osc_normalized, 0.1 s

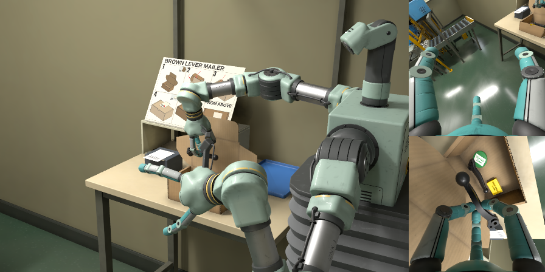R 640 -257 1039, -5 -31 -95, 92 35 -16, 11, tips 0 -12 144, 16 9 147, -10 4 145. L 348 442 1232, 85 -36 -38, -33 -93 13, 142, tips 0 82 147, 71 -41 147, -71 -41 147. Base. Camera -164 1285 1703, 43 -84 -33, -89 -46 1

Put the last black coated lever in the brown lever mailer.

[-0.018, 0.004, -0.141, 0.016, -0.020, -0.029, 1.00, 0.000, 0.000, 0.000, 0.000, 0.000, 0.000, 0.000, 0.000, 0.000, 0.000, 0.000, 0.000, 0.000, 0.000, 0.000, -1.00, 0.000, 0.000, 0.000, 0.000, 0.000, 0.000, 0.000, 0.000, 0.000, 0.000, 0.000, 0.000]
